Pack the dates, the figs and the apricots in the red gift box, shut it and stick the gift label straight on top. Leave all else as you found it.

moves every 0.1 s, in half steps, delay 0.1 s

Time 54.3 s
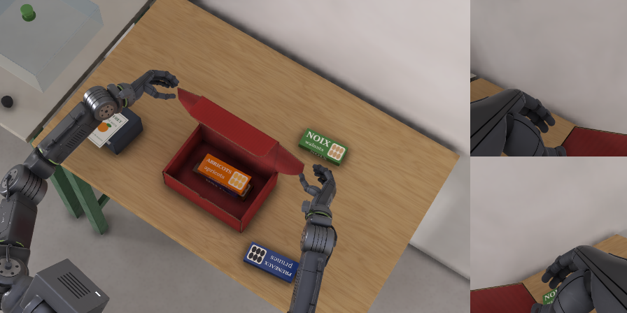C565 R549928434452535580586500551028t512519604i518559605m503560605r489560603l476561592e528938318 L460928494592536487486500401028t513481604i518440605m503441605r490440602l477438592e366940427

hold
R491498503t500502500i500499500m500497500r500496499l500498500 L506498494t500498500i500501500m500503500r500503500l500503500
R485498509t500504500i500496500m500495500r500494499l500496500 L515498488t500496500i500503500m500505500r500505500l500505500
R472498518t500504500l500495500 L526498481m500505500r500505500
R465500525t500504500m500495500r500495500l500494500 L535498475t500497500i500504500m500505500r500505500l500505500
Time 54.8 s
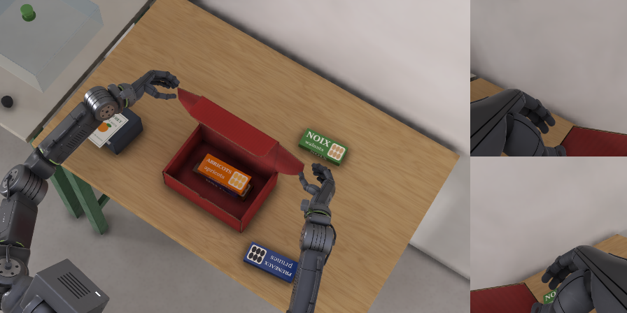C565 R548928435452535580586500551025t512520604i518558605m503558605r489557602l476560592e527938319 L461928494592536487486500401025t513479604i518441605m503443605r490442602l477441592e366940427

R465500525t500504500i500496500m500495500r500496500l500494499 L532498476t500497500i500503500m500505500r500505500l500505500
R471500519500502500500m500495500r500496500l500493499 L525498480t500497500i500504500m500505500r500505500l500505500
R480498509t500503500i500496500m500495500r500495500l500494500 L514498485m500505500r500505500l500505500
Rt500504500i500496500m500495500r500496500l500495500 L507498490500498500500t500497501i500504501m500505500r500505500l500505500
R494498498500504500500t500504500i500496500m500495500r500495500l500495500 L500498493t500497501m500505500r500505500l500505500
